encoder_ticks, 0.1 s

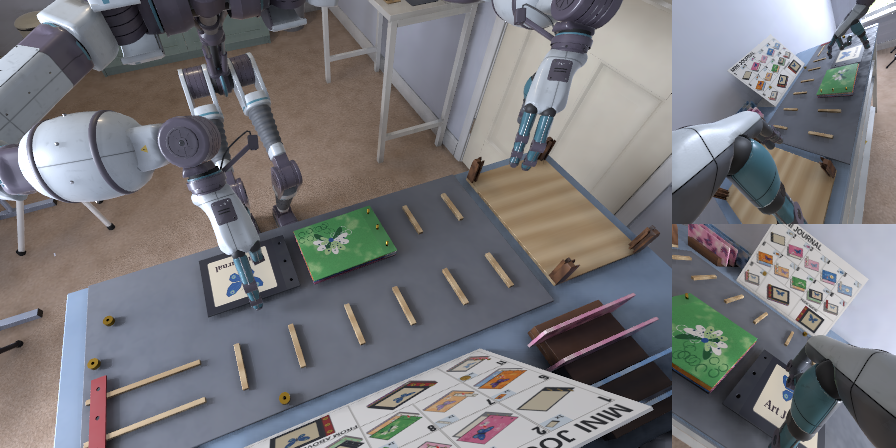R joints 114 49 -81 123 48 -84 74, 710 -115 839, 0 0 -100, 100 0 0, 89, tips 12 -9 152, 30 49 82, 6 152 151. L joints 104 76 -55 93 103 -71 -29, 733 490 941, -1 0 -100, -72 69 0, 119, tips 22 14 152, 30 -130 154, 6 -130 154. Torso joints 290. Base. Camera 1129 -100 1449, -56 23 -80, 41 91 -3
3343,2600,1128,3444,2597,1093,2889,89,12,-9,152,30,49,82,6,152,151,3232,2908,1417,3111,3219,1236,1719,119,22,14,152,30,-130,154,6,-130,154,290,0,0,2048

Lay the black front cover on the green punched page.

3336,2604,1126,3440,2591,1104,2881,89,12,-8,152,30,51,80,7,151,151,3232,2908,1417,3111,3220,1236,1719,119,22,14,152,30,-130,154,6,-130,154,290,0,0,2048
